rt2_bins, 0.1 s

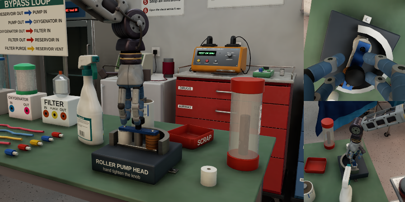R 649 -206 140, 0 -1 -100, 94 35 0, 28, tips 18 -22 146, 18 22 147, -18 24 147, -18 -23 147. Base. Camera -42 -623 352, 87 45 -20, 46 -89 0

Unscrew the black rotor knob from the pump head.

0 125 126 128 128 129 174 197 128 128 128 128 128 128 128 128 128 128 128 128 128 128 128
